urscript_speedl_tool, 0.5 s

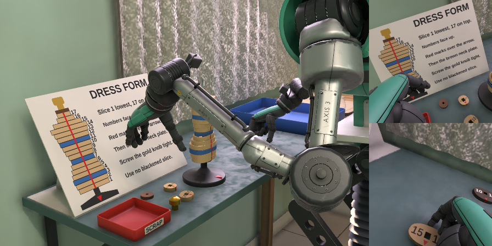R 235 481 1451, -20 92 -34, -85 1 53, 22, tips 15 21 124, 15 72 126, 7 44 74, -10 40 66, -22 39 59. L -60 323 995, 24 92 30, 79 0 -62, 96, tips 15 12 123, 21 -106 124, 4 -106 125, -13 -107 122, -28 -104 102. Camera 496, -1 27 96, 100 2 0

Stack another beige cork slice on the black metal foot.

speedl(in_tool([0.024, -0.001, -0.035, 0.00, 0.00, 0.00]), a=5) # right
rq_move(241) # right
set_thumb([0.000, 0.014, -0.001]) # right
set_index([0.002, -0.015, -0.003]) # right
set_middle([0.000, 0.000, -0.004]) # right
set_ring([0.000, 0.000, -0.003]) # right
set_little([0.001, 0.000, -0.002]) # right
speedl(in_tool([0.000, 0.000, 0.000, 0.00, 0.00, 0.00]), a=5) # left
rq_move(0) # left
set_thumb([0.000, 0.000, 0.000]) # left
set_index([0.000, 0.000, 0.000]) # left
set_middle([0.000, 0.000, 0.000]) # left
set_ring([0.000, 0.000, 0.000]) # left
set_little([0.000, 0.000, 0.000]) # left
